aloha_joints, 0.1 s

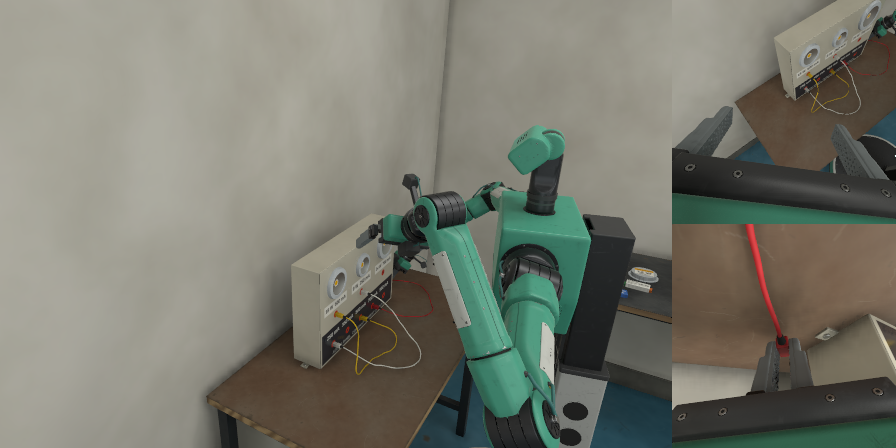R joints 44 77 -80 90 96 -20 -26, 553 -519 38, 52 26 -81, -46 89 -1, 12. L joints 14 81 42 123 -61 90 -18, 388 385 615, 56 -54 -63, -81 -54 -25, 110. Torso joints 740. Camera 206 1312 1048, 28 -88 -38, -95 -31 1
[0.243, 1.409, 0.739, 2.151, -1.056, 1.564, -0.316, 1.00, 0.765, 1.347, -1.400, 1.575, 1.682, -0.355, -0.462, 0.11, 0.740]

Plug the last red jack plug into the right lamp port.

[0.243, 1.409, 0.738, 2.151, -1.056, 1.563, -0.317, 1.00, 0.771, 1.436, -1.434, 1.768, 1.249, -0.332, 0.077, 0.00, 0.740]
